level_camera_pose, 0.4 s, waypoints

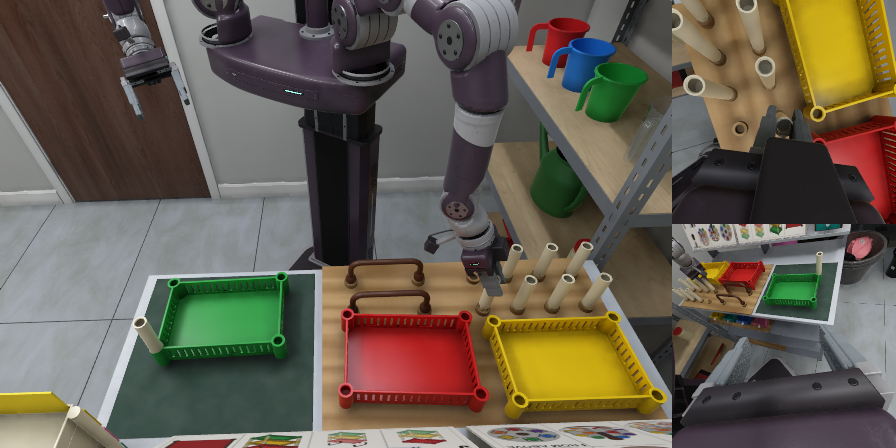R -404 478 865, 39 59 -71, -91 9 -41, 94. L 303 699 516, 43 88 -20, -41 0 -91, 23. Base. Camera 803, -2 71 71, 100 3 0
R399620466539559429409509459094 L576675379543588480459500409023 B500500500

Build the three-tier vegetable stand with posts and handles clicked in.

L564662377542588477452500412000
